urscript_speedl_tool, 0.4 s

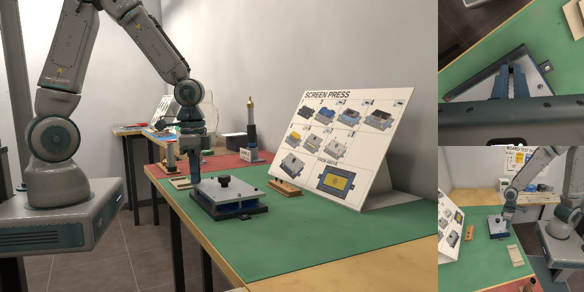R -73 225 900, 0 100 0, 15 0 99, 7. Base. Camera 283, -1 16 99, 100 6 0

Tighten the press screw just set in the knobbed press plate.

speedl(in_tool([-0.001, -0.001, 0.000, -0.01, 0.00, 2.19]), a=5)
rq_move(255)
set_base([0.000, 0.000, 0.000])
